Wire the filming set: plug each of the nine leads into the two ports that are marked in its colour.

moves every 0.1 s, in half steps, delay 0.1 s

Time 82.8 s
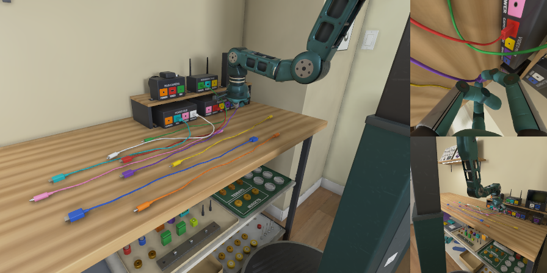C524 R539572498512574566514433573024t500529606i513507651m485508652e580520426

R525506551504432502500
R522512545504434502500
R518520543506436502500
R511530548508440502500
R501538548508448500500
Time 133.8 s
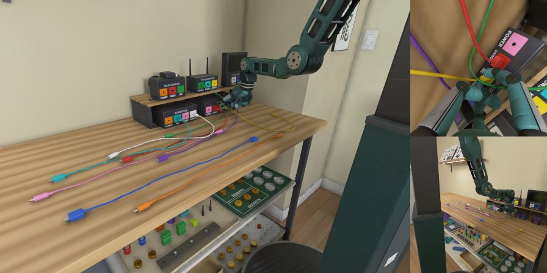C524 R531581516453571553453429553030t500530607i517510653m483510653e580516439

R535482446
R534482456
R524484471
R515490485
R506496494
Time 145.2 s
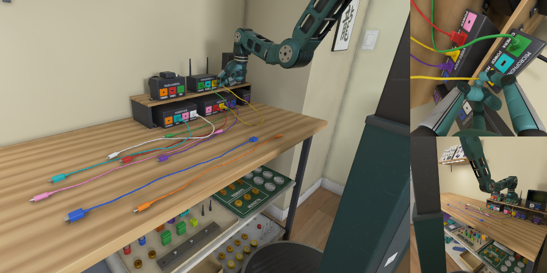C524 R522555523453571552452430553016t500530605i508505650m492505650e574512446

R492494508
R487496515
R481496521
R477494525t500500501
R474492531
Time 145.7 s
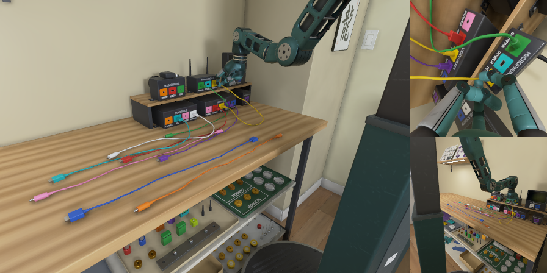C524 R521555523454572552452431554016t500530605i508505649m492505650e573511448

R474494531t500500499
R476496529
hold
R485498519504500504500
R492500508
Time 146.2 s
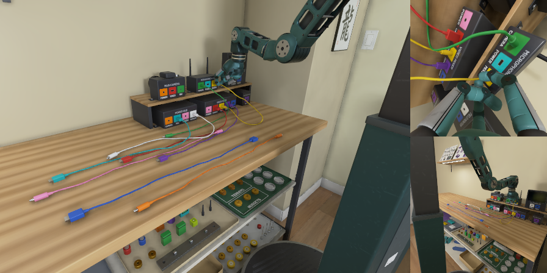C524 R520554525454573551451431554016t500530605i508505649m492505649e571509450

R494500506
R494500506
hold
hold
Rt500500502i497499497m502499497
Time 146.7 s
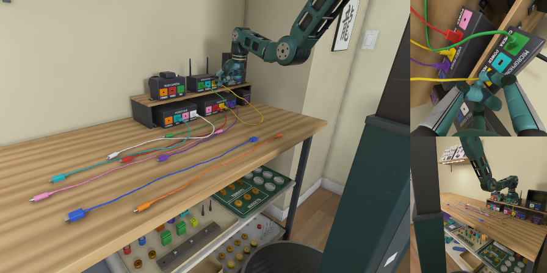C524 R520554525453571552452430553016t500530605i508505649m492505649e572510448

Rt500500501i509505499m491505499
Rt500500499i509505499m491505499
Rt500500499i509505498m491505498
Ri510506498m490506499
Rt500500501i508505503m492504503
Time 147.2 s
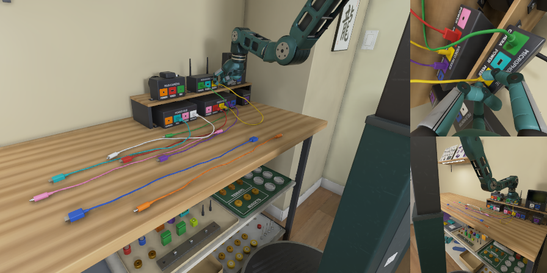C524 R520554525453571552453430553027t500530605i515509647m485509647e572510449

Rt500500502i504502505m496502505
Ri499499504m501500504
Ri498499503m502499503
hold
hold
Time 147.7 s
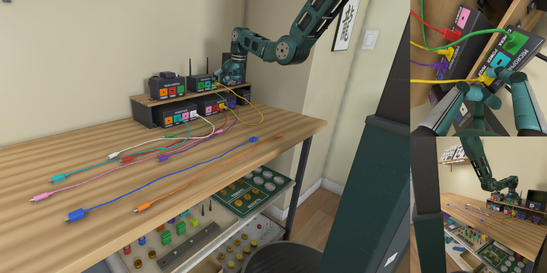C524 R520554525453571553453430553036t500530607i521512651m479512652e572510449

hold
R503480482506496504500
R502460460510488505500
R478460433510474505500
R449472415510462505500
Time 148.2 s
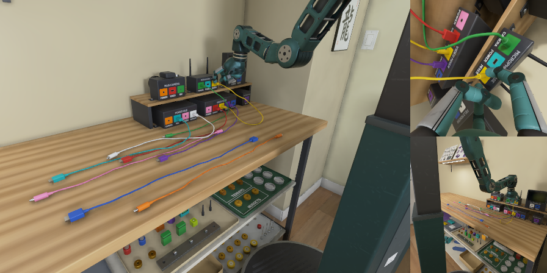C524 R520550522450568553452427548035t500530607i521512652m479512653e574513445

R429488406506454504500
R421498404504452500500
R421506406502452498500
R425514404500452498500
R429518400500452498500
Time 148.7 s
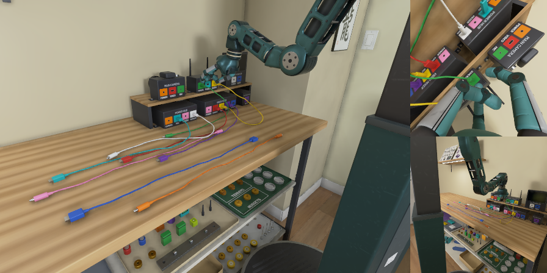C524 R502546497431565533439424522035t500530607i521512652m479512653e573516435

R434518397500454498500
R438520397500454498500
R442524395498452496500
R446526393498452496500
R452528390498454496500
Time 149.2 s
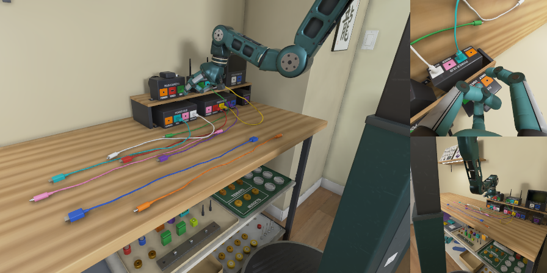C524 R485552468425567501433426494035t500530607i521512652m479512653e568516429

R460528388500454496500
R466528386498454496500
R474532383498454496500
R480534385498454496500
R486532393498458496500
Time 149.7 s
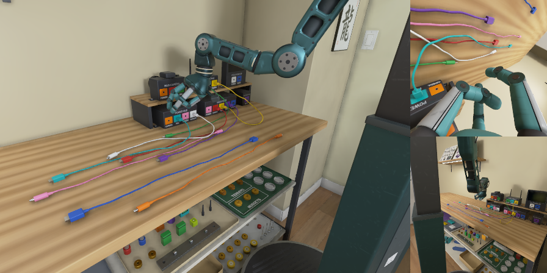C524 R475560437434569470439428468035t500530607i521512652m479512653e563515423

R491532402498462496500
R498532422498470496500
R501526444500478498500
R502514470500488500500
hold
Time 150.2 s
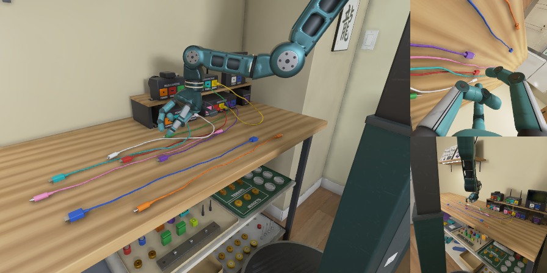C524 R474568413449571451449429451035t500530607i521512652m479512653e558514418

hold
R500500502
hold
R500510500e498508500
R500526500e498524500
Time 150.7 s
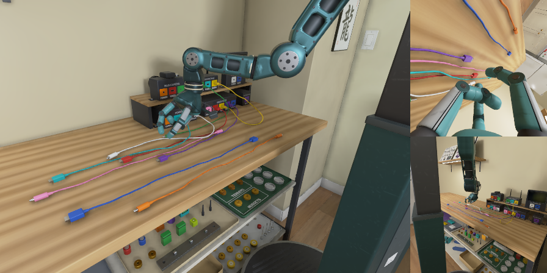C524 R474569412450571450450429450035t500530607i521512652m479512653e558514418

R500542500e498536500
R500546502e498540500
R500542502e498540500
R500530500e498540500
Re498524500
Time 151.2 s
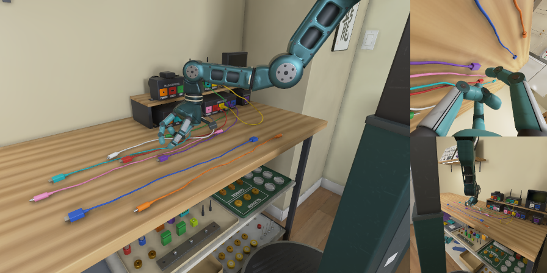C524 R474579412450571450450429450035t500530607i521512652m479512653e558523418

hold
hold
hold
hold
R496514498
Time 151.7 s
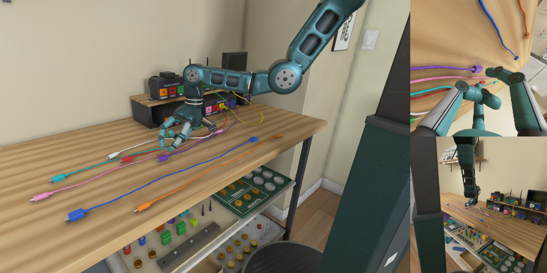C524 R474581412450571450450429450035t500530607i521512652m479512653e558526418

R494526496
R494532496
R496530498
R498524500
R500514500
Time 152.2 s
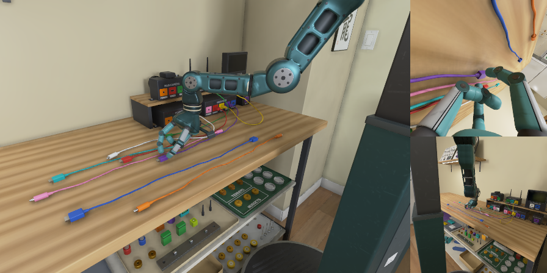C524 R473587411450571450450429450035t500530607i521512652m479512653e557525418

R500506500
hold
hold
Ri491495500m508495500
Ri484491494m517490493
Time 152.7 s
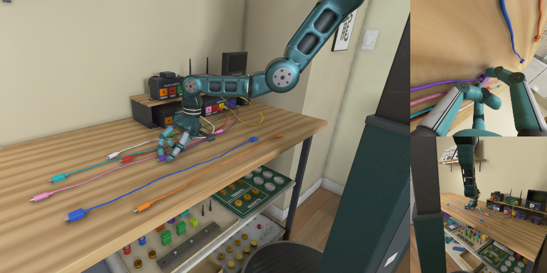C524 R473589411450571450450429450035t500530607i521512652m480512653e556525418

Ri483490493m519489491
Ri481489488m520489488
Ri481489488m519489488
hold
Rm519489487
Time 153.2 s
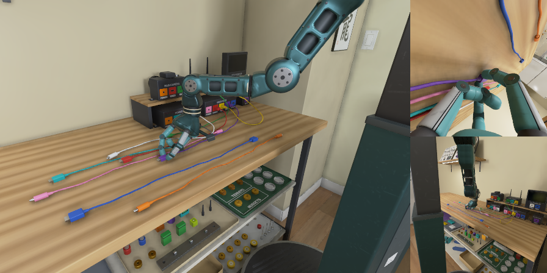C524 R472588411450570450450429450025t500530607i514508651m486508651e556525418

hold
Rm519489488
hold
hold
R521492519508500492500
R536476536515500483500
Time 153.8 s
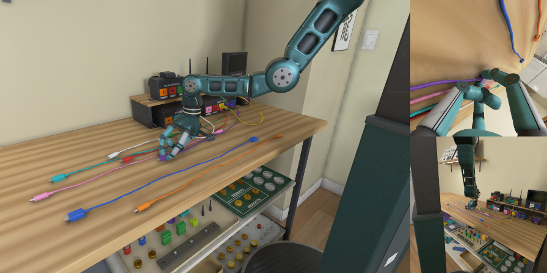C524 R472588411450570450450429450024t500530607i514508651m486508651e556525418

R533452548519502483500
R525438557521506485500
R526434579514516495500
R529440599506526508500
R540452612503530512500
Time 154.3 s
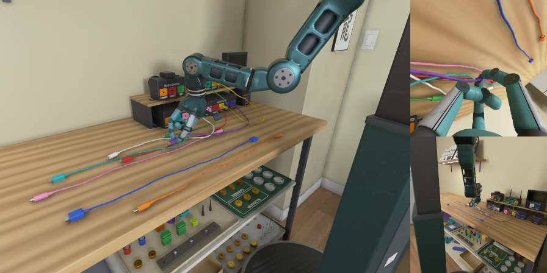C524 R480576425456582464440443444024t500530607i514508651m486508651e559526420

R548460616503532512500
R556466613501534512500
R562472609503534510500
R568476607502534508500
R572480604502536508500
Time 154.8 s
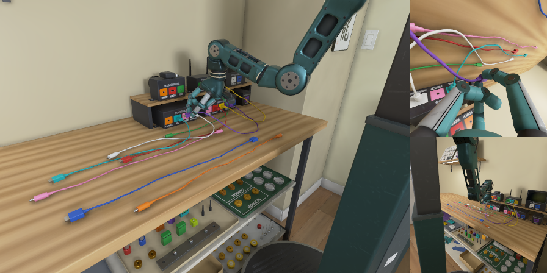C524 R493566456439577481432437462024t500530607i514508651m486508651e569529426

R578484602502536508500
R581486600502538506500
R585488596500538506500
R587492593500538506500
R591498589500538506500
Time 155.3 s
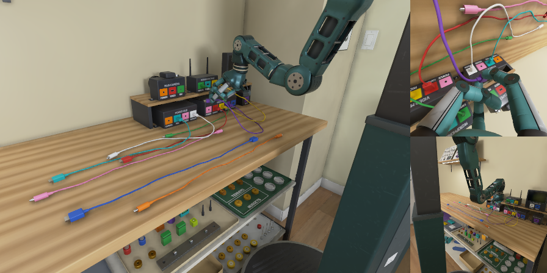C524 R513561484431573504428433485024t500530607i514508651m486508651e579530431

R593502587500538504500
R597506585500538504500
R597508583500538504500
R599512583498540504500
R600516581496540504500
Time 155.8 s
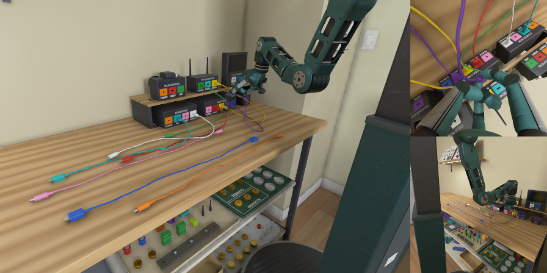C524 R538562508433569527431429510024t500530607i514508651m486508651e586530436

R600522579496538504500
R598530577496538504500
R592536581494538504500
R583544582492536504500
R558552581492532502500
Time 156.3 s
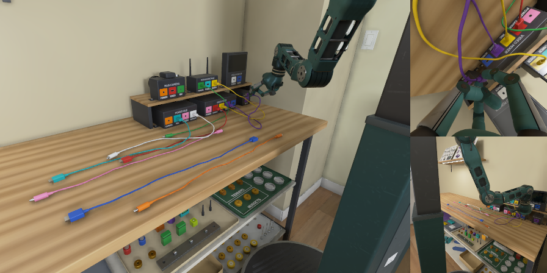C524 R564568530443568546442427536024t500530607i514508651m486508651e593527445

R530556574494526502500
R497544558496516500500
R476526539496508500500
R475510521
R488504509500502498500
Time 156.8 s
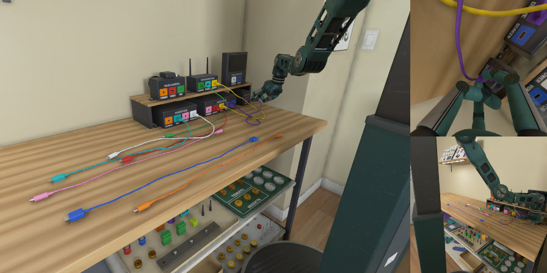C524 R571580548451569553453428551024t500530607i514508651m486508651e594517461

R496502502
hold
hold
R494502504498500498500
R490504509496502496500
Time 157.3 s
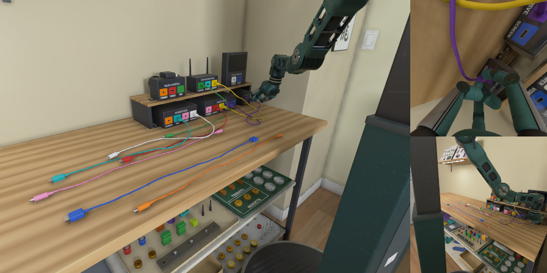C524 R569581549452570553453428551024t500530607i514508651m486508651e593516463

R489502511
R492500508
R494498508
R492500508
R490500509
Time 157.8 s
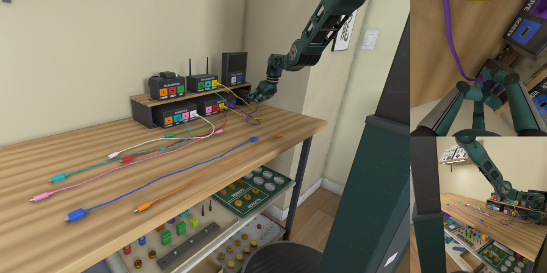C524 R567581552453571552452430553024t500530607i514508651m486508651e591513467

R489498511
hold
R491500511
hold
R492500508
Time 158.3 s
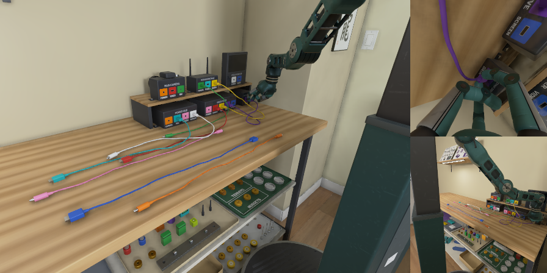C524 R566581552454572552452430553024t500530607i514508651m487508651e591511468

hold
hold
R491496511494498494500
R489494515489496491500
R489494517489494491500
R493500514496492496500
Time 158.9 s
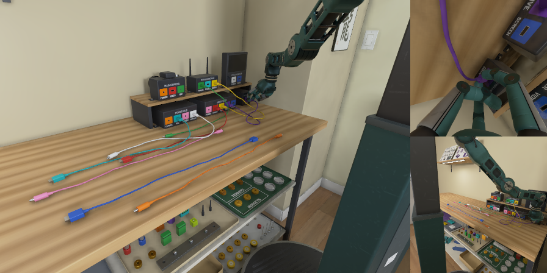C524 R566581552455575548449434555024t500530607i514508651m487508651e589508472

R493508512513494511500
R493516510525498523500
R488512507521508519500
R486502507506514506500
R485492511487510489500
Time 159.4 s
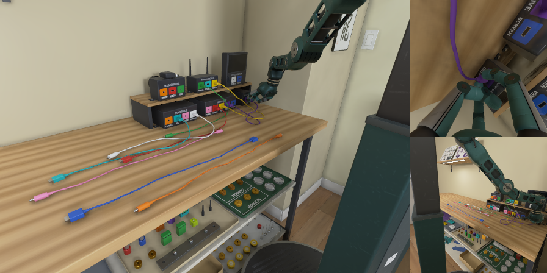C524 R566582553448567554454425548024t500530607i514508650m487508651e592512468

R487484515477502479500
R489486517483494483500
R491494517496486494500
R491508515513488511500
R491514513525496523500
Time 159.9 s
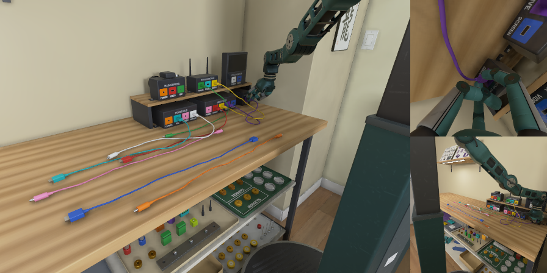C524 R566581553456577546446437556024t500530607i514508650m487508650e589504475

R488512509521508519500
R484504509508514508500
R485498511496508496500
R489492515489498489500
R491492515491494490500
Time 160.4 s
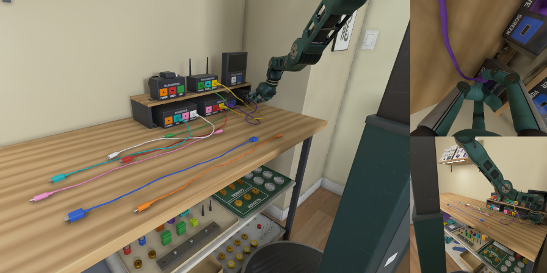C524 R566582553451568555455426551024t500530607i514508650m487508650e591512468

hold
hold
Ri498499498m502499498
Ri509505498m491505498
Ri509505498m491505498
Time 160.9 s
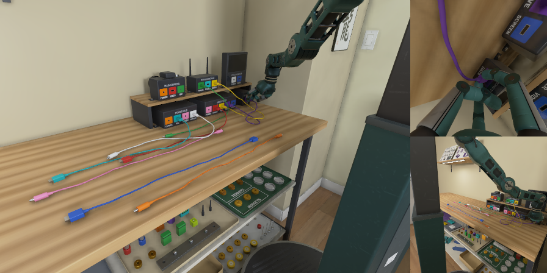C524 R566582553453572551451430552025t500530607i514508650m486508650e590508471

Ri509505498m491505498
Ri507504501m493504501
Ri502501503m498501503
Ri499499504m501500504
hold
